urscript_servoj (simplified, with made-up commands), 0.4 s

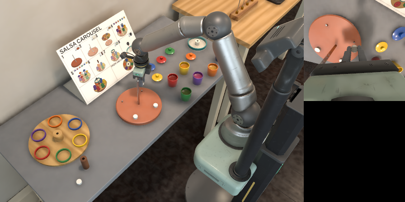R joints 4 27 19 104 -12 50 -6, 533 95 95, 0 0 -100, 44 -90 0, 20. Torso joints 468. Base. Camera -180 816 1203, 42 -47 -78, -74 -67 0
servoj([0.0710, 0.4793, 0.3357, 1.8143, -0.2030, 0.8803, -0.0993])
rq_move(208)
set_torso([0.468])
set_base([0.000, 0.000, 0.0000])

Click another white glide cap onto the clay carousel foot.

servoj([0.0632, 0.4976, 0.3265, 1.8266, -0.2118, 0.8467, -0.0921])
rq_move(255)
